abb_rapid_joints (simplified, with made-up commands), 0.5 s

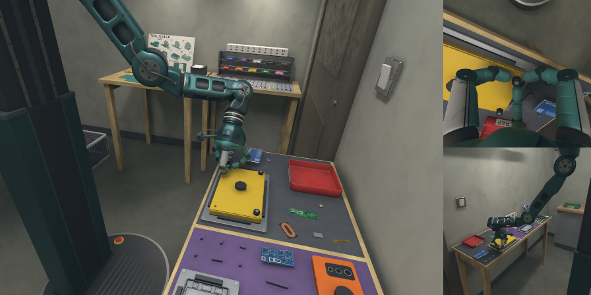R joints -24 26 57 -35 -102 -63, 470 108 870, 0 0 -100, 7 100 0, 24, tips 0 -21 137, 18 10 136, -18 10 137. Torso joints 829. Base. Camera 585 -542 1305, -18 86 -48, 97 24 6
MoveAbsJ [-24.3,25.6,56.7,-35.2,-101.5,-63.0], v10, fine, tool0;
g_MoveTo 24.4;
Set_thumb [0.0,-20.5,136.5];
Set_index [17.7,10.2,136.3];
Set_middle [-17.8,10.3,136.6];
Set_torso [828.5];
Set_base [0.0,0.0,0.0];

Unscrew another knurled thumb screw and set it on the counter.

MoveAbsJ [-16.6,38.6,32.7,-5.0,-111.3,-7.9], v300, fine, tool0;
Set_thumb [0.0,-20.6,137.0];
Set_index [18.0,10.1,136.3];
Set_middle [-18.5,10.8,136.2];
